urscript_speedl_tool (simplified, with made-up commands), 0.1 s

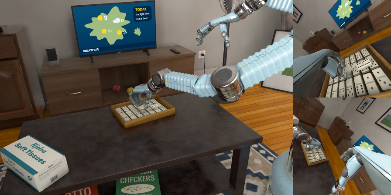R 295 243 1108, 0 100 0, -84 0 54, 108, tips 16 23 126, 25 155 127, 7 155 127, -11 156 122, -28 156 103. L -42 521 1071, 0 100 1, 65 1 -76, 23, tips 16 -70 127, 25 -110 128, 7 -109 128, -11 -105 122, -27 -108 106. Camera 581, -2 41 91, 100 5 0

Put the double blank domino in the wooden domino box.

right: speedl(in_tool([0.003, 0.000, 0.000, 0.00, 0.00, -0.01]), a=5)
right: rq_move(0)
right: set_thumb([0.000, 0.000, 0.000])
right: set_index([0.000, 0.000, 0.000])
right: set_middle([0.000, 0.000, 0.000])
right: set_ring([0.000, 0.000, 0.000])
right: set_little([0.000, 0.000, 0.000])
left: speedl(in_tool([-0.005, -0.013, 0.052, 0.00, 0.00, -0.01]), a=5)
left: rq_move(235)
left: set_thumb([0.000, 0.000, 0.000])
left: set_index([0.000, 0.000, 0.000])
left: set_middle([0.000, 0.000, 0.000])
left: set_ring([0.000, 0.000, 0.000])
left: set_little([0.000, 0.000, 0.000])
